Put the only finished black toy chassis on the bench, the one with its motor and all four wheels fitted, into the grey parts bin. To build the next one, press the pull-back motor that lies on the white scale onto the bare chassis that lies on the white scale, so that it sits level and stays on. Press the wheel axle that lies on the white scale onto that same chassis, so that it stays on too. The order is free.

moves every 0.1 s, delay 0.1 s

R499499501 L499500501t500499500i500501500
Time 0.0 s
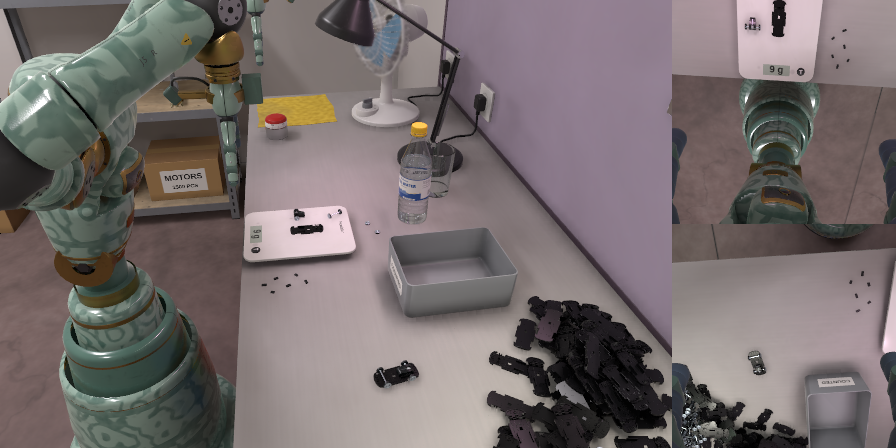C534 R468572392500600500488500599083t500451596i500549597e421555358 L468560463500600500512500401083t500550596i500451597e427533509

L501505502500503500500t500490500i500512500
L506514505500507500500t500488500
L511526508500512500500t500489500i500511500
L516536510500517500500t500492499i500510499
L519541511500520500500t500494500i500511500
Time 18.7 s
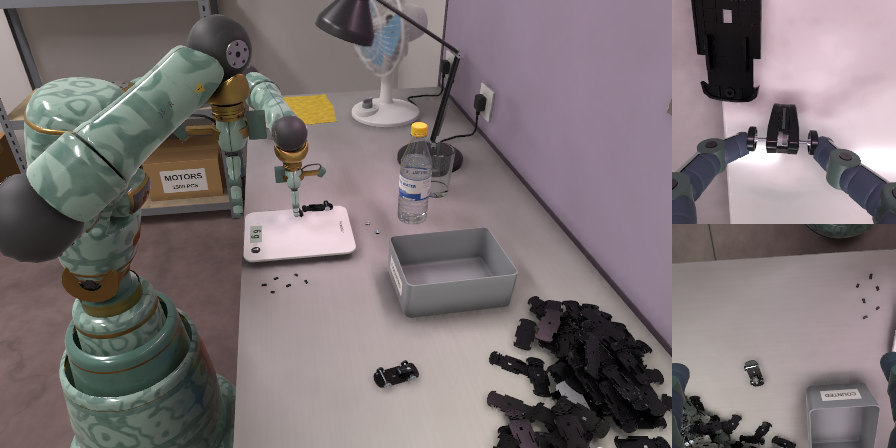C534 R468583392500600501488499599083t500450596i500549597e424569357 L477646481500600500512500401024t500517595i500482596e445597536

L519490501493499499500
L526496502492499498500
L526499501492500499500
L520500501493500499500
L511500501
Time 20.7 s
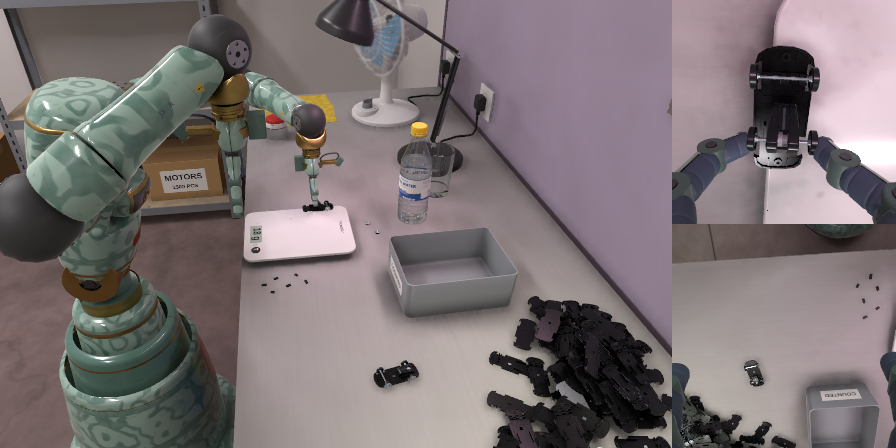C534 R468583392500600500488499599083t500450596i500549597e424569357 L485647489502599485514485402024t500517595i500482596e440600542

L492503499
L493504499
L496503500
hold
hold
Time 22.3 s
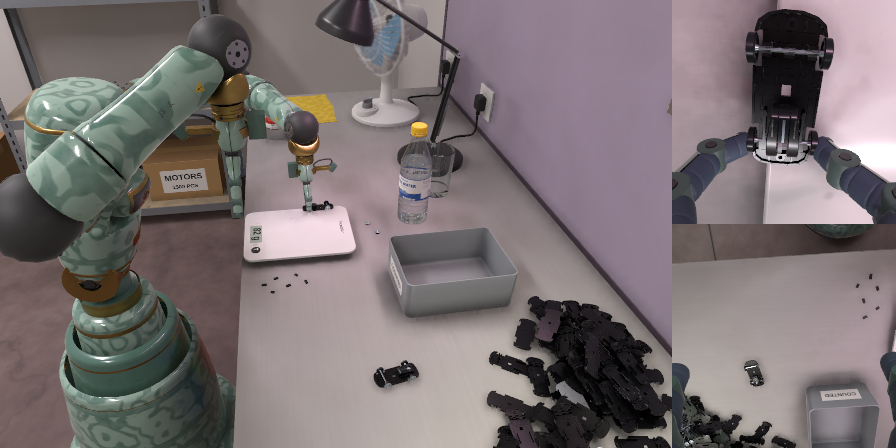C534 R468583392500600501488499599083t500450596i500549597e424569357 L482650489503599486515486402024t500517595i500482596e440601542

L499504500
L499504500
hold
hold
L499501501
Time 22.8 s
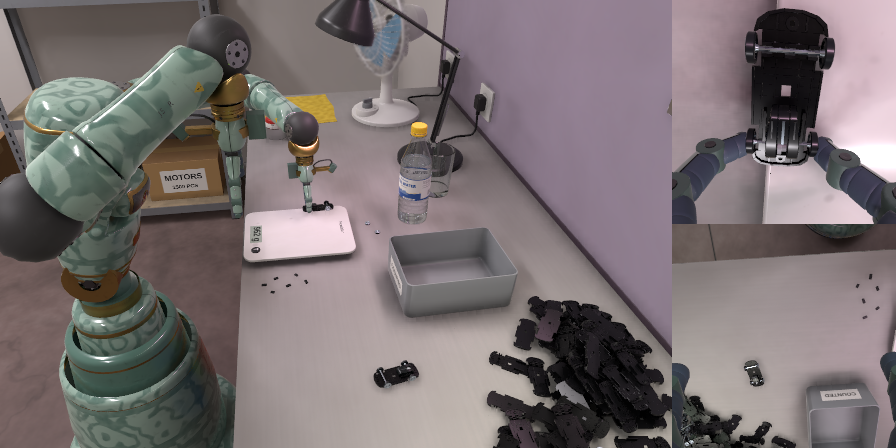C534 R468583392500600501488499599083t500450596i500549597e424569357 L482650489503599486515486402024t500517595i500481596e440601542

L499497501
L499495501
L498493501
hold
L499497500
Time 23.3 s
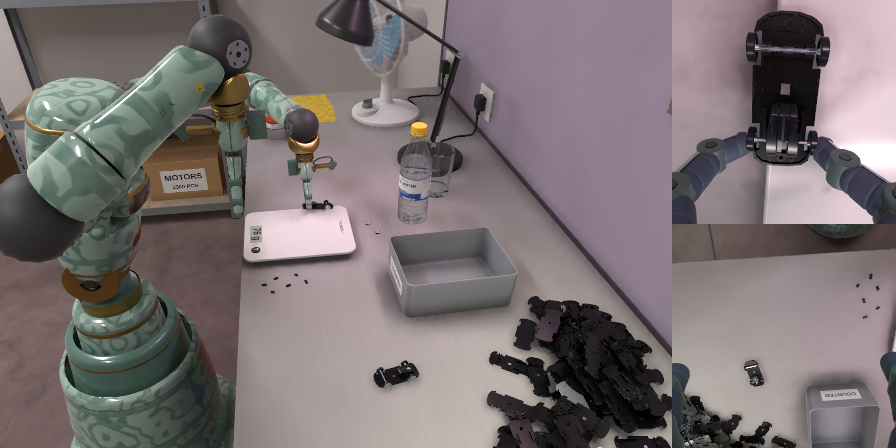C534 R468583392500600500488499599083t500450596i500549597e424569357 L482648489503599486515486402024t500517595i500482596e439600543

hold
hold
L499499499503501500500
L499499498507501501500
L499499495509501502500
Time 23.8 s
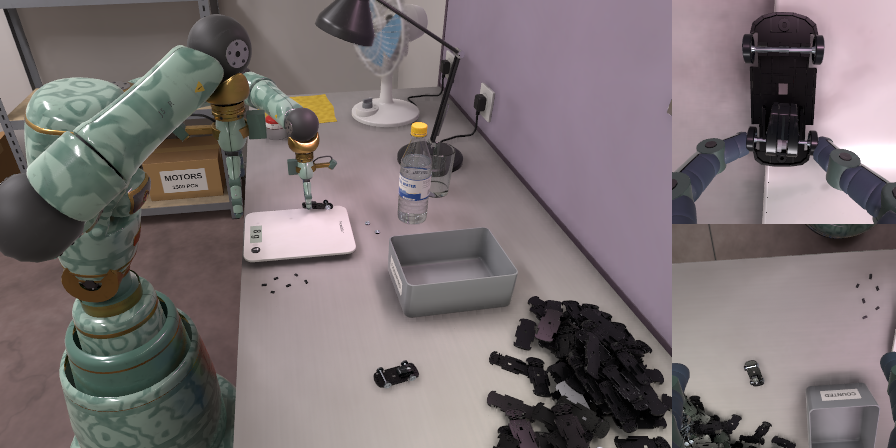C534 R468583392500600500488499599083t500450596i500549597e424569357 L482648488502600491514490401024t500517595i500482596e441599541

L498499492509501502500
L496499485506502501500
L493499478503502500500
L491500475501502500500
L491500475500502500500
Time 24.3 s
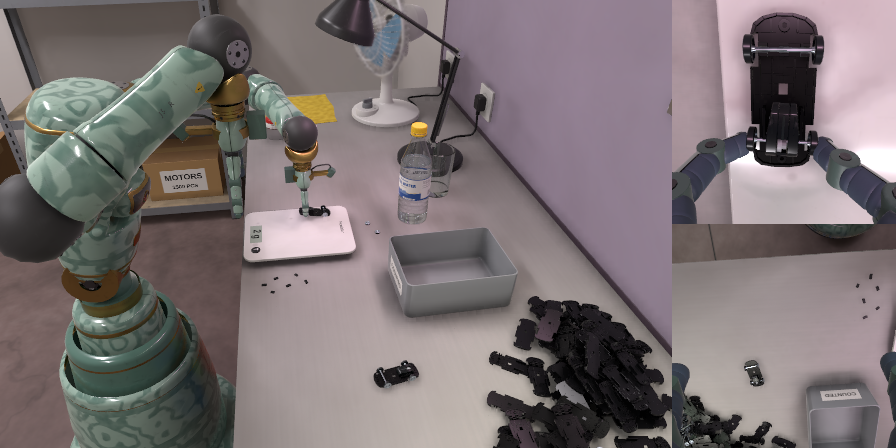C534 R468583392500600501488499599083t500450596i500549597e424569357 L480648479500600500511500401024t500517595i500482596e447598533

L492500475
L493500476499502500500
L494501481
L495502488
L497502495500499500500
